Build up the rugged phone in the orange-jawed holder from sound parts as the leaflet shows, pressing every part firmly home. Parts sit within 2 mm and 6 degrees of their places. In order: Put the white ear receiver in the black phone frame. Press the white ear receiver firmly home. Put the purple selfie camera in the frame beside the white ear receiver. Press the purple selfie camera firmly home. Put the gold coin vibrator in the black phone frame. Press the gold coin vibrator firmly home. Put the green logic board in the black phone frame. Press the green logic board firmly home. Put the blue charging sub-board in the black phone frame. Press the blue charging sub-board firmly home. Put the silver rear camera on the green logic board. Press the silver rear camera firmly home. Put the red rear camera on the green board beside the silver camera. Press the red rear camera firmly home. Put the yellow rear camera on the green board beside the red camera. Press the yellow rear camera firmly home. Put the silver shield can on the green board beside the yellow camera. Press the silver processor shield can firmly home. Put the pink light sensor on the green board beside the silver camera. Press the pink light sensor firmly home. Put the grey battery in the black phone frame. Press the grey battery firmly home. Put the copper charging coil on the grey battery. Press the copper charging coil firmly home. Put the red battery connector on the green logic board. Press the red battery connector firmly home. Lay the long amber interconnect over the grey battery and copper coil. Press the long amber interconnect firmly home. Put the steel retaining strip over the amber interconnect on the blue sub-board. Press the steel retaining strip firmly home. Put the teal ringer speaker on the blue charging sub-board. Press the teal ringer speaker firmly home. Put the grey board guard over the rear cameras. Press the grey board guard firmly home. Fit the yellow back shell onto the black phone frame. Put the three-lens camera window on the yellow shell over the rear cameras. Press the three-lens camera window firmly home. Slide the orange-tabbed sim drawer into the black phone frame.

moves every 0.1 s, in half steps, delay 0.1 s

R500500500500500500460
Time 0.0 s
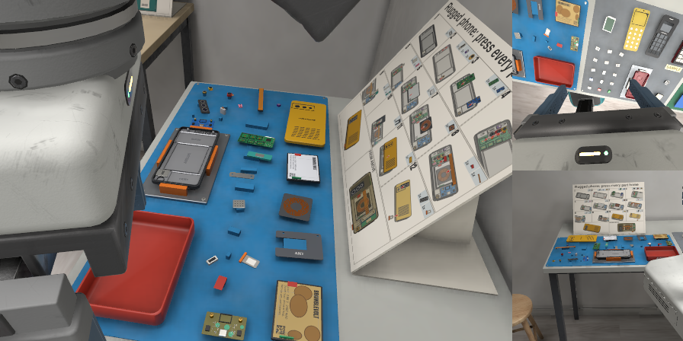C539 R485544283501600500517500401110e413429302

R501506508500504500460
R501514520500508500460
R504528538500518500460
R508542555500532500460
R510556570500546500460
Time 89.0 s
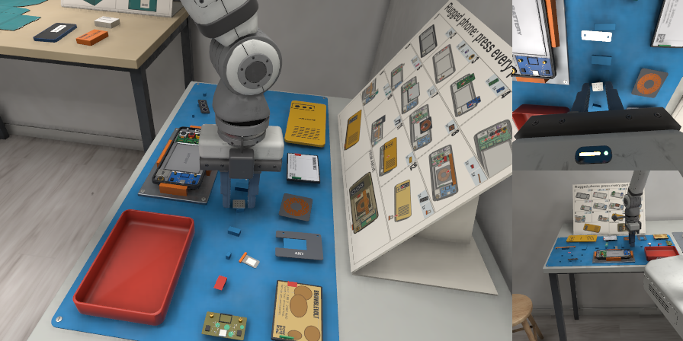C539 R500599354500600500600500503027e454461338

hold
hold
R500500500500500500496
hold
hold
R500498500500500500496
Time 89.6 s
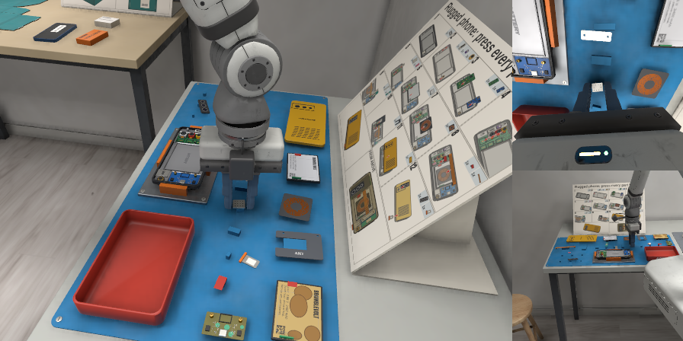C539 R500599354500600500600500503023e454461338

hold
R500500500500500500496
hold
hold
R499496502
R497482500
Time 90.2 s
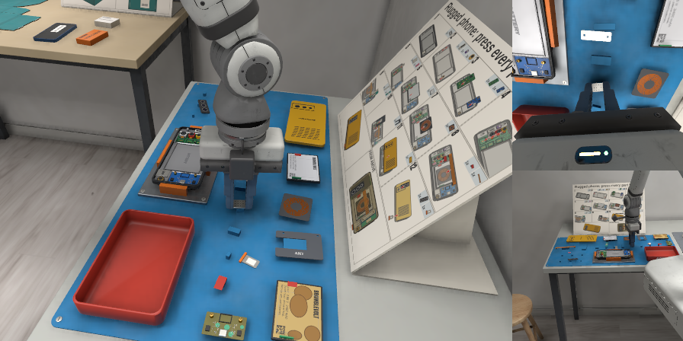C539 R500599354500600500600500503019e454461338

R496466505
R486458531500504500500
R476462564500506500500
R464478593500510500500
R456492611500514500500
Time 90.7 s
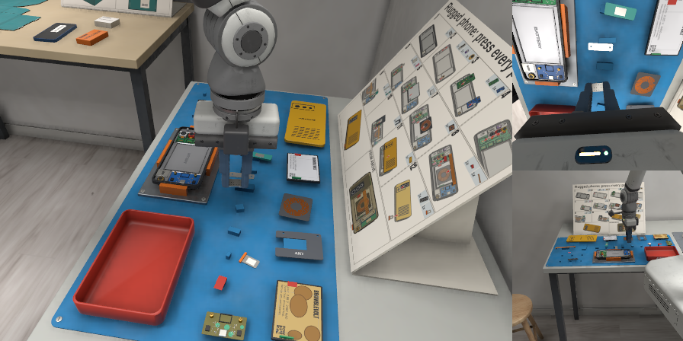C539 R497590363500600500600500500019e447455343

R454500614500514500500
R457502606500512500500
R465502589502510501500
R472506571502508501500
R482514545
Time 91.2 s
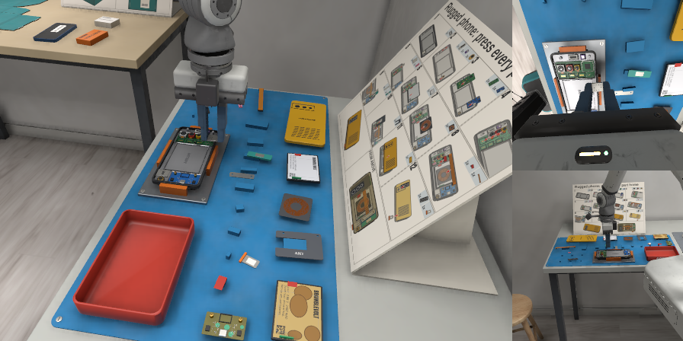C539 R486590391500600500599500489019e440458358

R490518520500502500500
R498512506
R500504500
hold
hold
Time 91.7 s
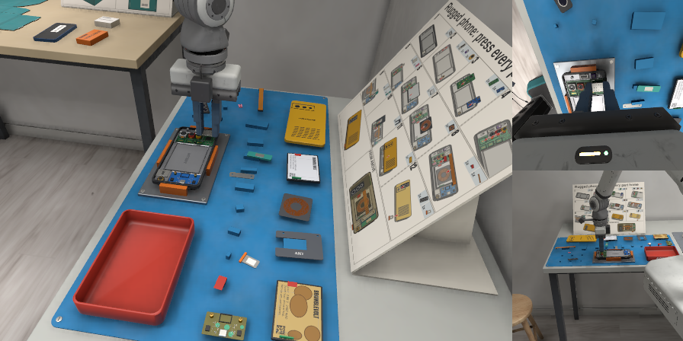C539 R484593395500600500599500487019e441460360

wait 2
R500502500501500498500
R500504500
R500506500
hold
R500502500
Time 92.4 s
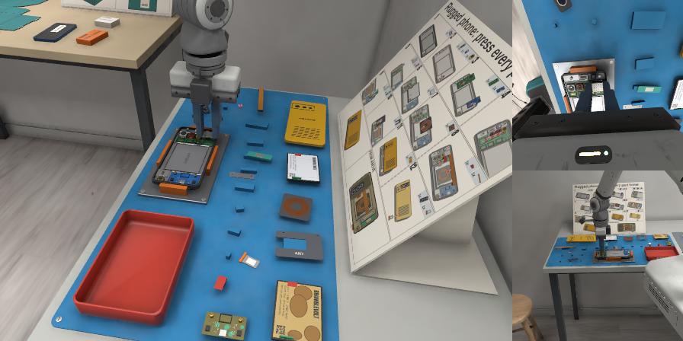C539 R484594395500600500599500487019e441460361

hold
R500500500500500500510
R500500500500500500505
hold
hold
hold
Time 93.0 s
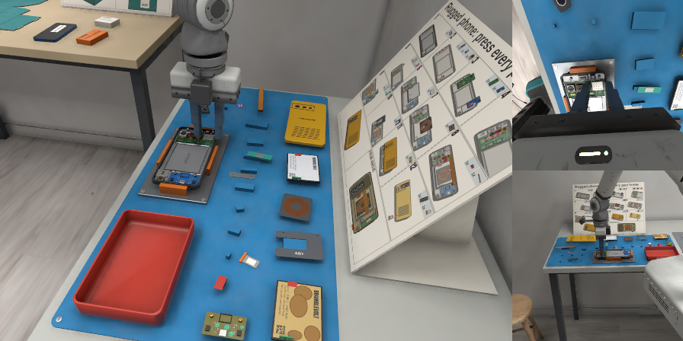C539 R484594395500600500599500487028e441460361

hold
hold
hold
R500498500
R500496500
R500494500
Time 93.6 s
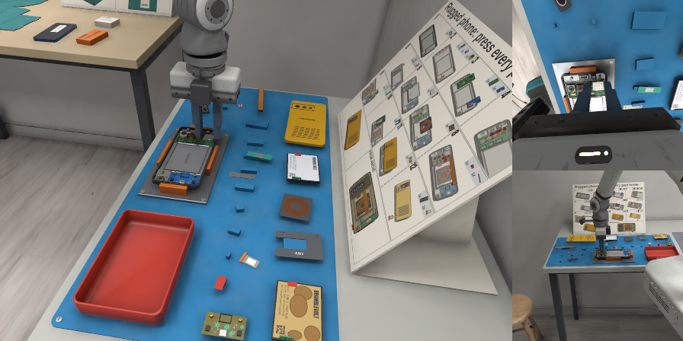C539 R484594395500600500599500487024e441460361

hold
hold
hold
R500500500500500500477
hold
hold
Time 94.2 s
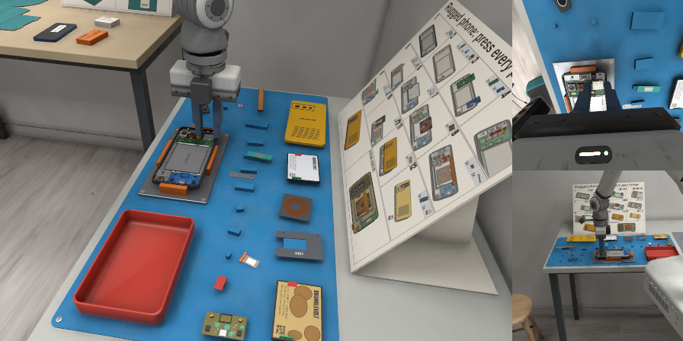C539 R484594395500600500599500487014e441460360

hold
hold
hold
R498500499
R500502497500502500500
R501504498
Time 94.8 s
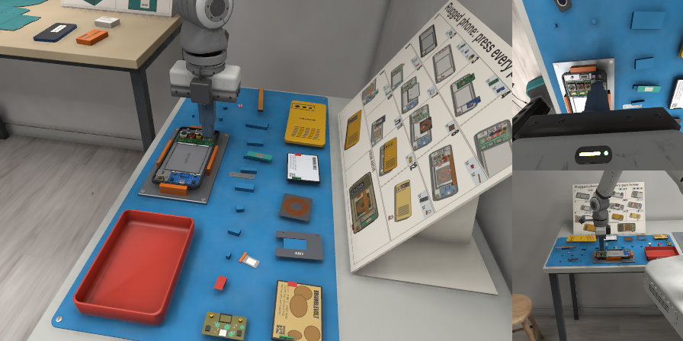C539 R484594395500600500599500486000e441460360

R500506500
R500508500
R500510500
R500510500
R500516500
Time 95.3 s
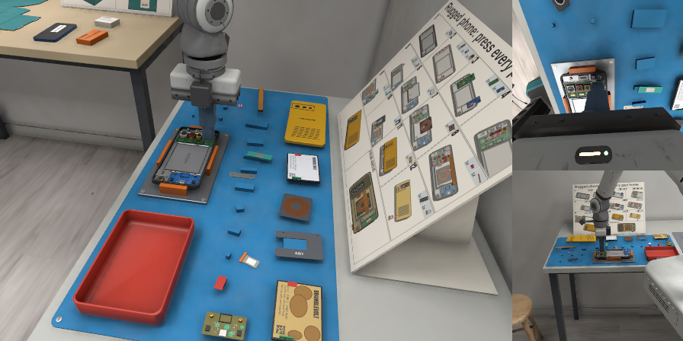C539 R484595395501600500599500486000e441461361

R500518500
hold
hold
R500506500
R500496500
R502482501499502502500
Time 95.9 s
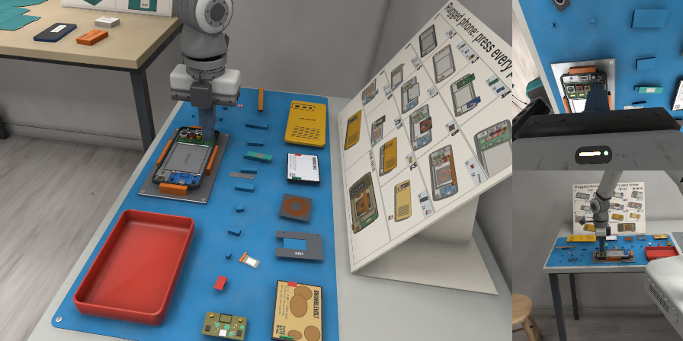C539 R484595395500600500599500486000e441461361

R505468510500506500520
R512472537500528500500
R518484564500552500500
R527494582500570500500
R530498587500580500500
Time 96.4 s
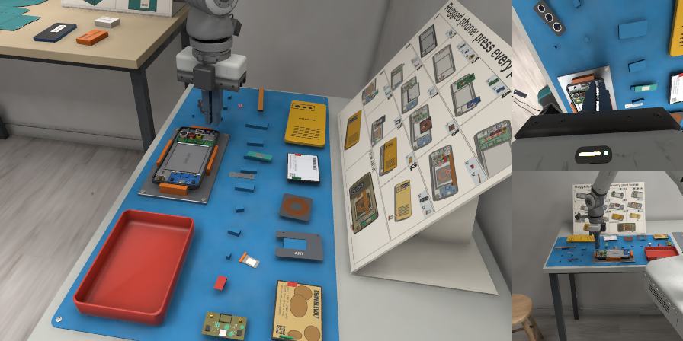C539 R487590404500600500592500460013e440463365

R528500589500584500500
R528500589500584497500
R528502586500580497500
R528508580501574498500
R520524562500556500500
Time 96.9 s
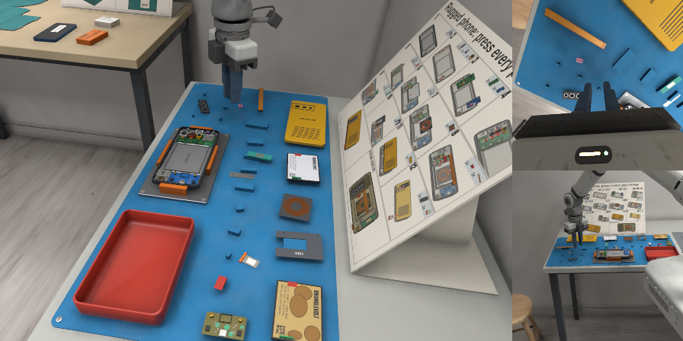C539 R495590428500600500540500408020e442478376

R513536540500534500500
R507538519501516498500
R503530505
R500516500
hold
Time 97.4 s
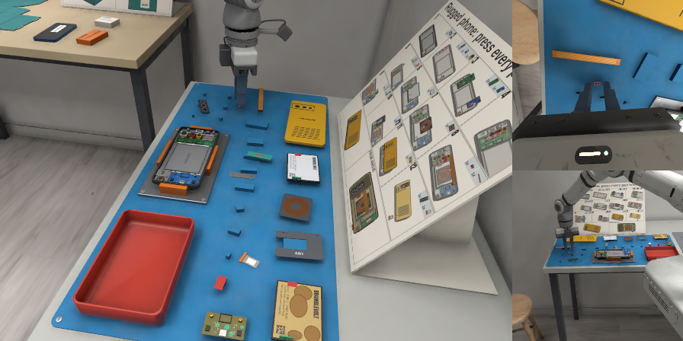C539 R498598435500600500518500402020e444487380

hold
hold
R497502500500498500500
R497504500500496500500
R497508500
R500508500
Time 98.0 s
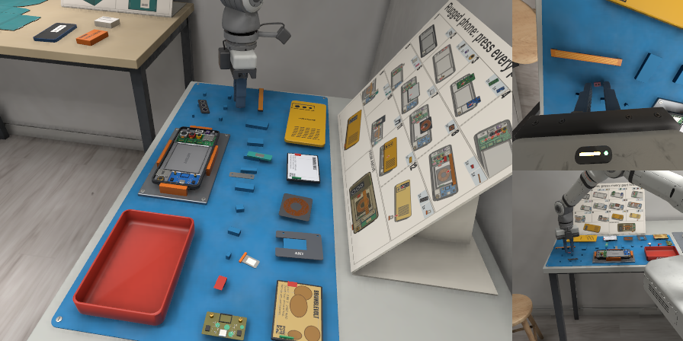C539 R497599435500600500520500402020e444488380

R500506500
R500502500
hold
hold
R500500500500500500496
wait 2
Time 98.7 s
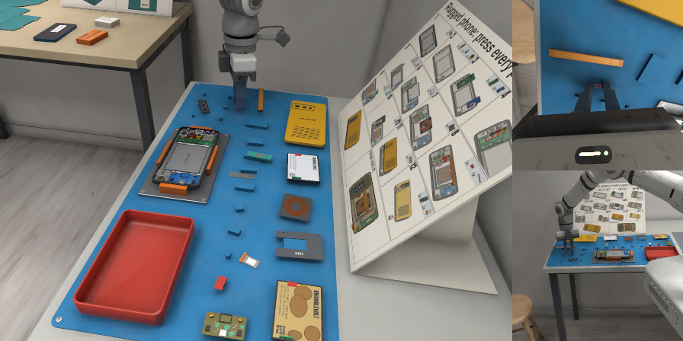C539 R497601435500600500520500402020e444489380

R500498500500500500496
hold
R500500500500500500497
hold
hold
R500492500
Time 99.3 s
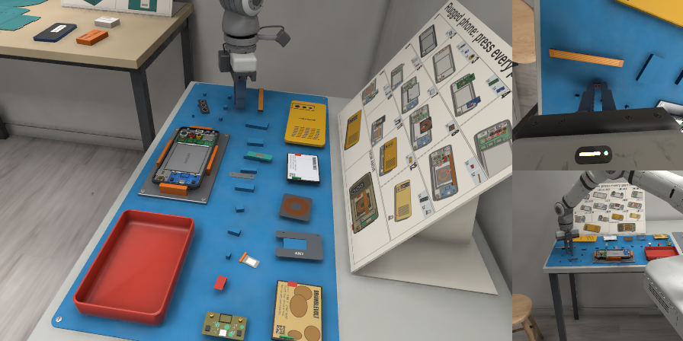C539 R497600435500600500520500402012e444489380

R500478500500500500497
R495460493500496500500
R487448481500488500500
R476452458502472501500
R459470432502450501500
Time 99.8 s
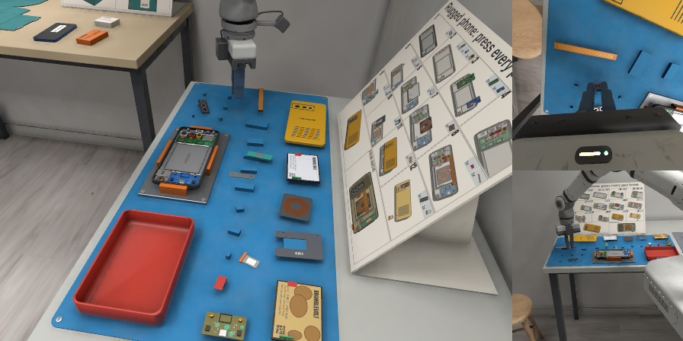C539 R495591431500600500530500405011e442478376

R449488415500432500500
R447496411499426502500
R449500413499424502500
R449500413499424502500
R449500415500428500500
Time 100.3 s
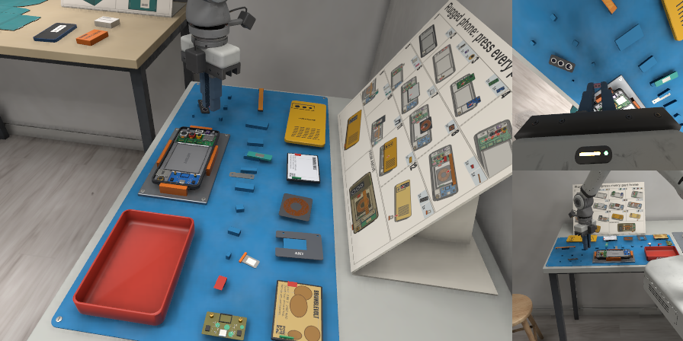C539 R481589408500600500583500444011e437460366

R452500424500434500500
R460504436499446502500
R468508448499458502500
R481514464500474500500
R490520484500488500500
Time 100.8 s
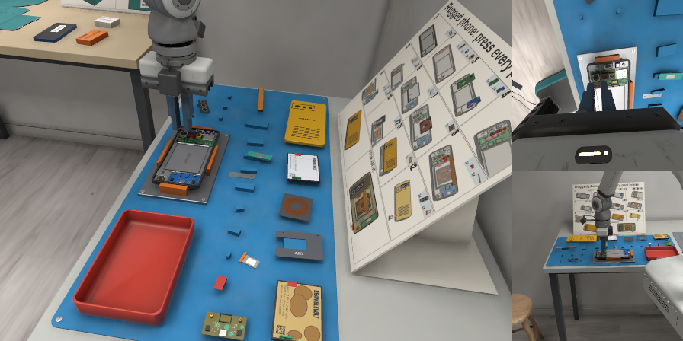C539 R472592392500600501599500486011e434453359

R498518496
hold
R500500500
hold
hold
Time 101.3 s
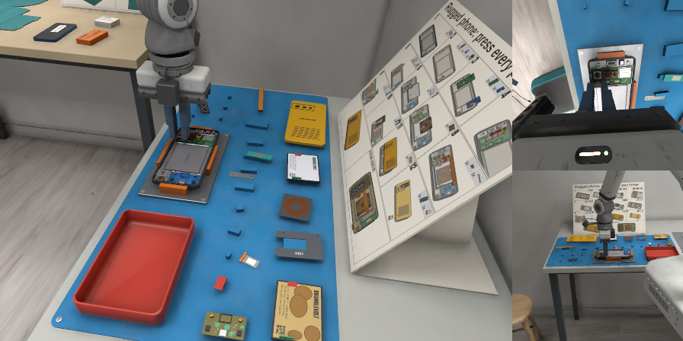C539 R471593392500600500599500487011e435455360

R502504501
R502506501
R500506500
R500506500
hold
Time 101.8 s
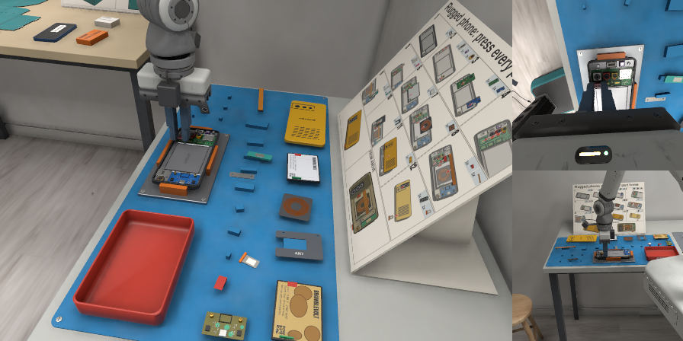C539 R472595392500600500599500487011e436456361

R500502500
hold
R500500500500500500505
hold
hold
hold
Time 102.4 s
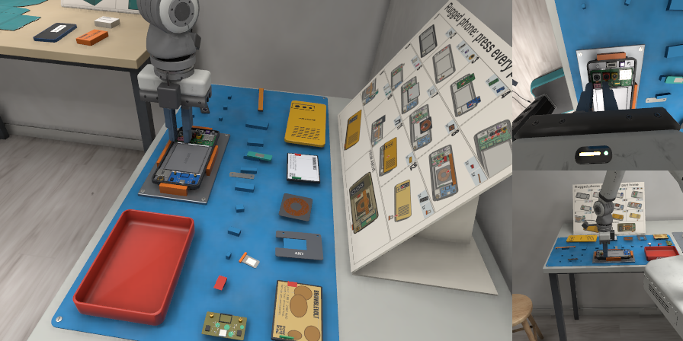C539 R472595392500600500599500487016e436456361

hold
R498496499
R498494499
hold
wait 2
R500500500500500500484
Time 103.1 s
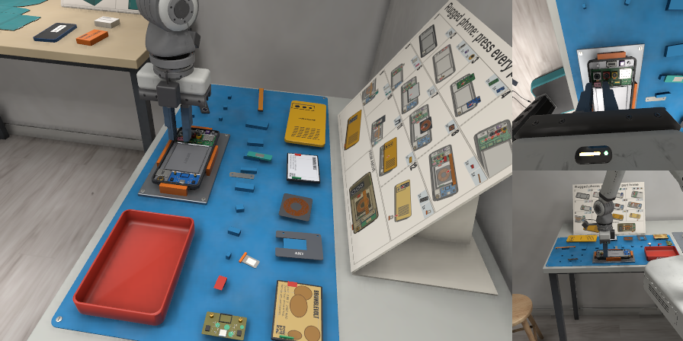C539 R472594392500600500599500487016e436455360

hold
hold
hold
hold
hold
hold
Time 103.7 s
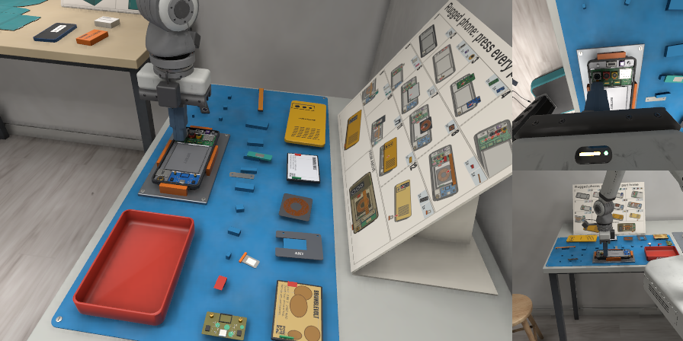C539 R472594392500600500599500487000e436455361

R501498498500502500500
R503500497
R501504498
R500506500
R500506500
R500506500
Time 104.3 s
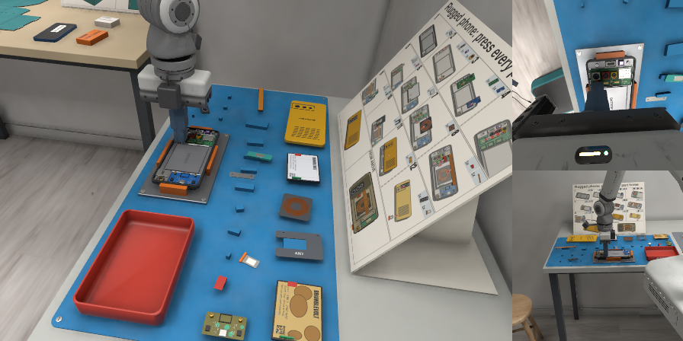C539 R472595391500600500599500486000e436456361

R500510500
hold
hold
R500514500
R500516500
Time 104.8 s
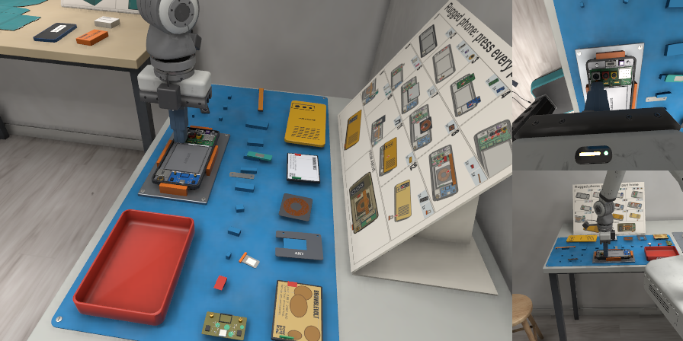C539 R472595391500600501599500486000e436456361

R502518501
R502520501
hold
hold
R500510500
R502498501
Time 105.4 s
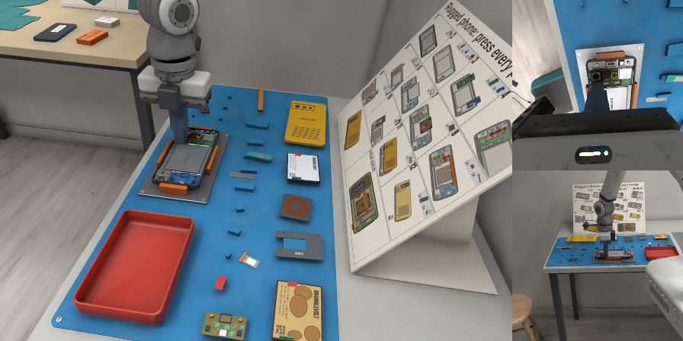C539 R472595391500600500599500486000e436456361

R503482500
R510468498500504500540
R535470491500524500540
R569482486498546499540
R592492480498566499540
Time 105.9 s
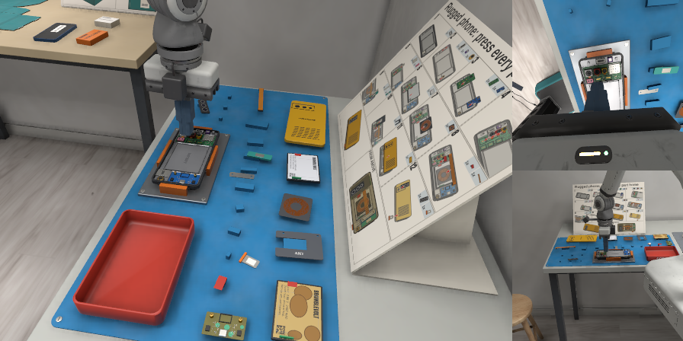C539 R480590390500600500595500469008e438455357

R602496478500578500540
R603498476500582500540
R603500476498582499540
R603500476498582499540
R602500478500582497540
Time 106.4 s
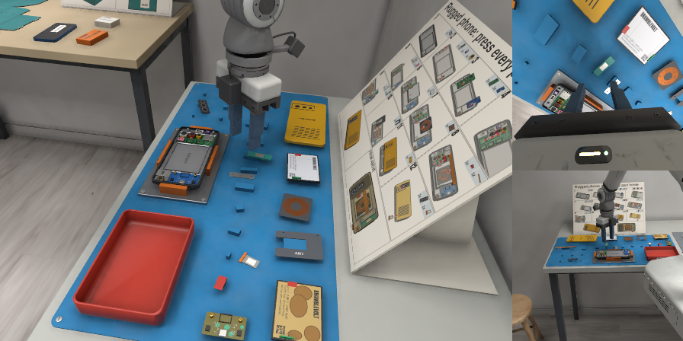C539 R510589383499600500542500409057e450464352

R598502477500580497532
R589504480500572500500
R573512484500556500500
R553522488500538497500
R529528494500520497500
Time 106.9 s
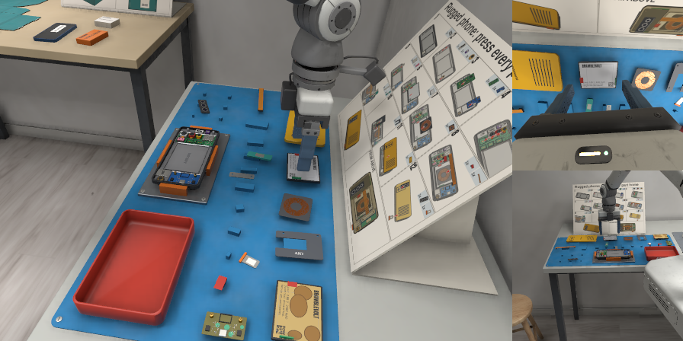C539 R529593378500600500491500400085e461477348

R510526498
R500516500
hold
hold
hold
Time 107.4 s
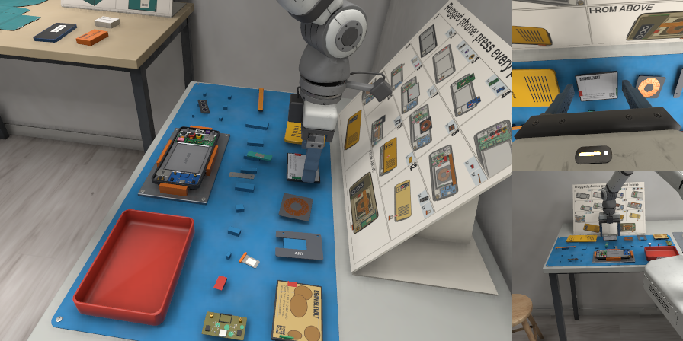C539 R530596378500600500490500400085e462480348

R500504500500498500500
R502508501
R502512501
R500512500
R498508499
R500504500
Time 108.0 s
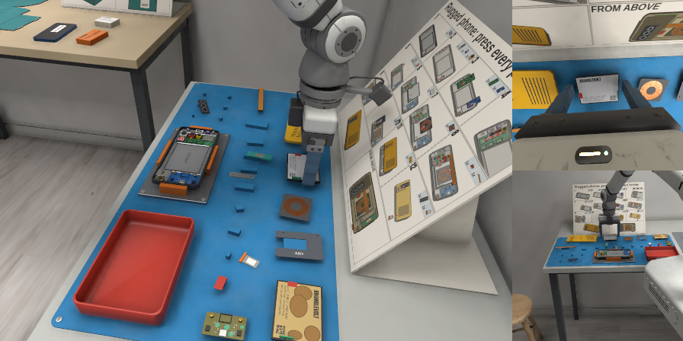C539 R530598378500600500491500400085e463482349

R500502500
hold
hold
hold
R500500500500500500495
hold
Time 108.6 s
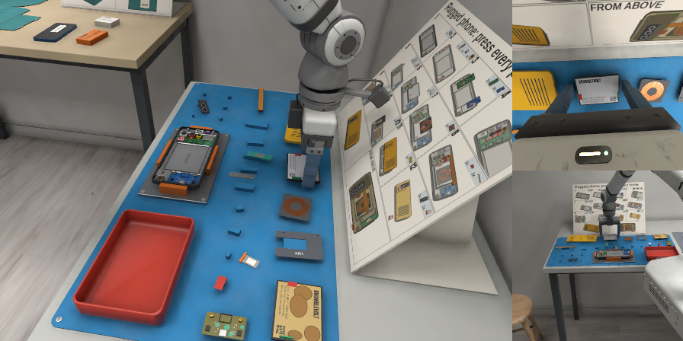C539 R530598378500600500491500400085e463482349

hold
R500498500500500500495
hold
R500498500500500500495
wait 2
R500492500
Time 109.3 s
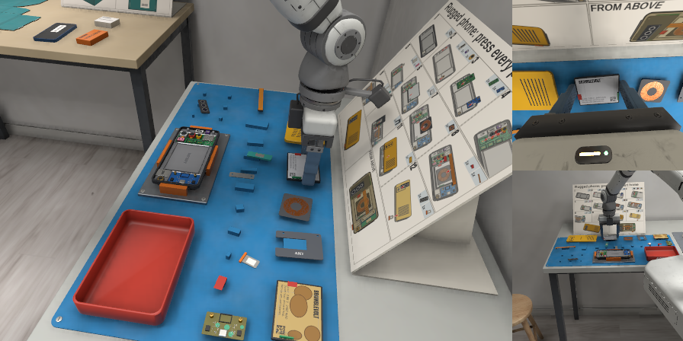C539 R530598378500600500491500400075e463482349

R500476500500500500505
R484462500
R456458499
R425464501500502500500
R397480503
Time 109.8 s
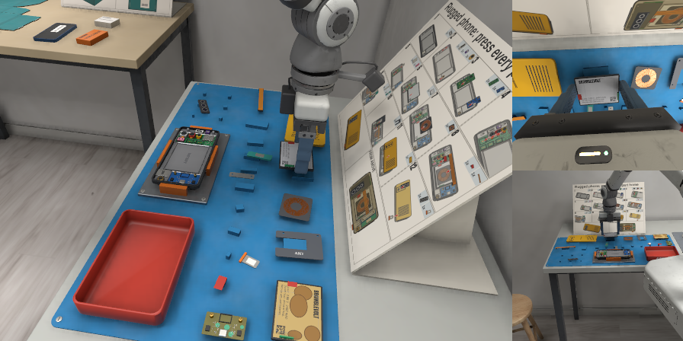C539 R522590379500600500491500400075e457471348

R381494502499504502500
R377498501
R382500501500504503500
R390500502502504501500
R404504501
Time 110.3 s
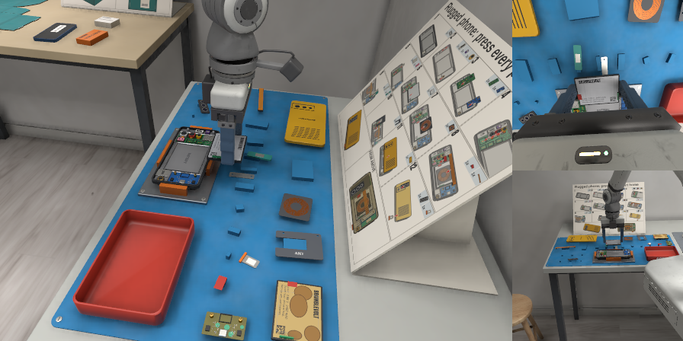C539 R490590379500600500487500401075e443456350

R421506500500502500500
R446514501
R476520500
R494520500
hold
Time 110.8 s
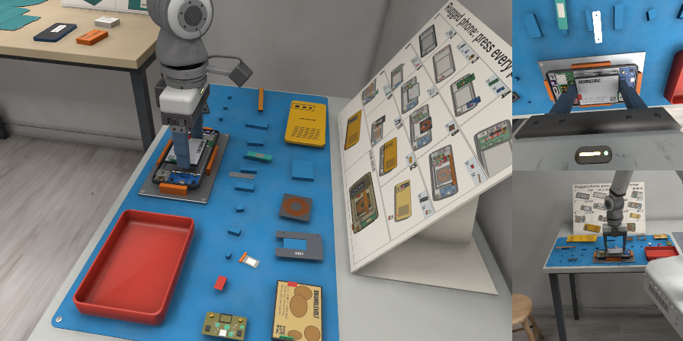C539 R479594379500600500486500401075e440454353

hold
hold
hold
R500502500
R500504500
R500506500
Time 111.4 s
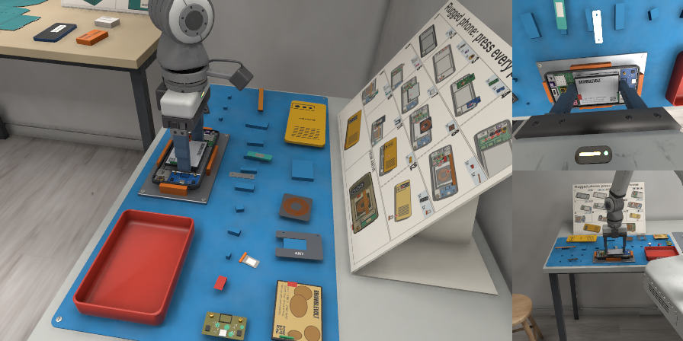C539 R479594379500600500486500401075e440455353

R500506500
R500506500
hold
hold
R500500500500500500510
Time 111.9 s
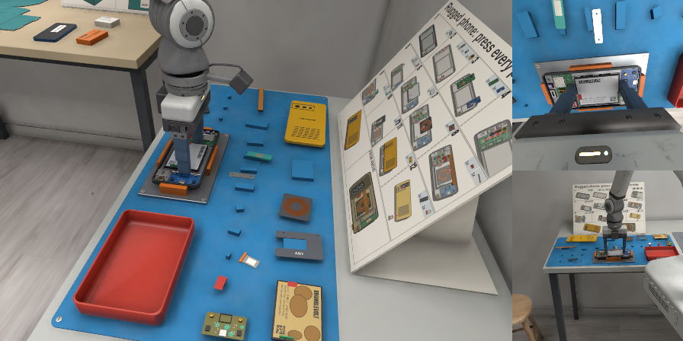C539 R478595379500600500486500401075e441455354

R500500500500500500505
hold
hold
R500498500
R500492500
R500486500
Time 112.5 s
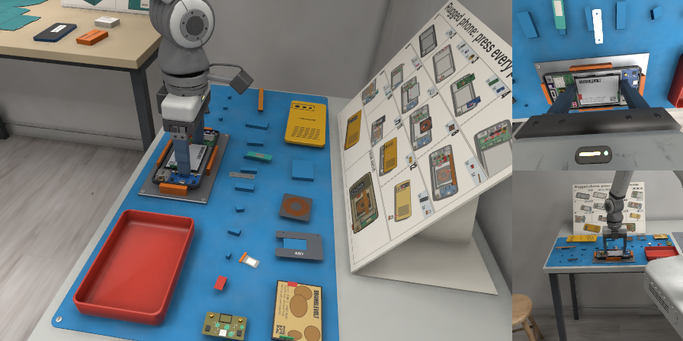C539 R479595379500600500486500401080e441455353

R498488499
hold
hold
hold
R500500500500500500460
R500500500500500500460
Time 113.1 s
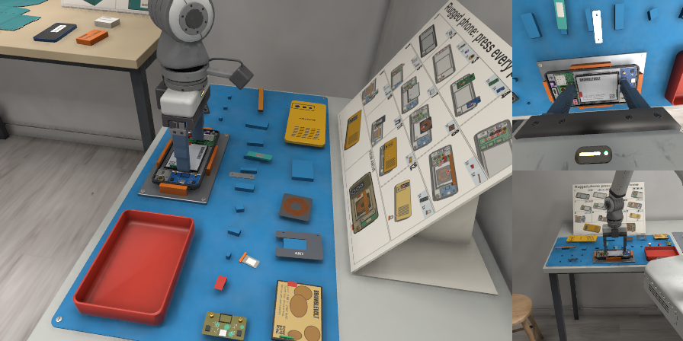C539 R478593379500600500486500401080e440454353

R500500500500500500460
R500500500500500500461
hold
hold
hold
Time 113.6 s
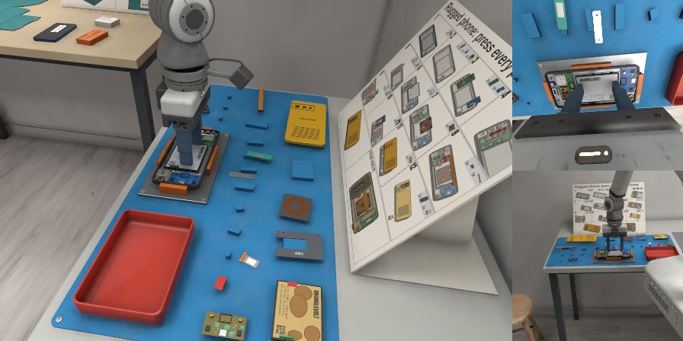C539 R479593379500600500486500401041e440454353

hold
R497500500
R494500500
R492500501
R490502502500502500500
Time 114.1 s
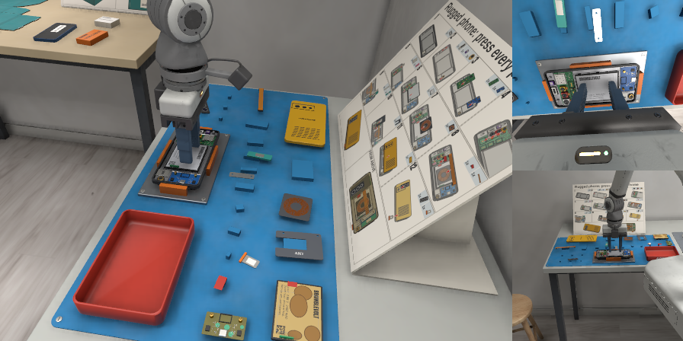C539 R477594379500600500486500401038e440454353

R493504502
R497506500
R498508499
R500510500
R499510502
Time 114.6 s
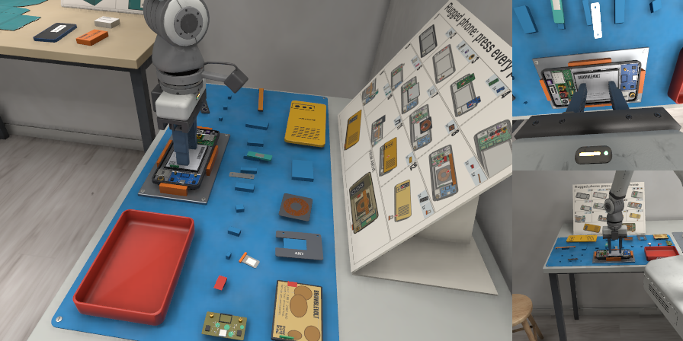C539 R477595380500600500485500401038e440455354

R499514502
R500518500
R500522500
R500522500
hold
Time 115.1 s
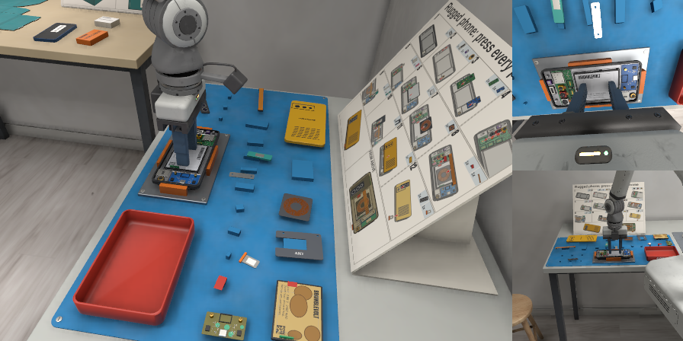C539 R477595380500600501485501401037e440455354

hold
R500510500
R500498500
R501482498
R510468495500500500523
R537470479500502500500
R570482463499504502500
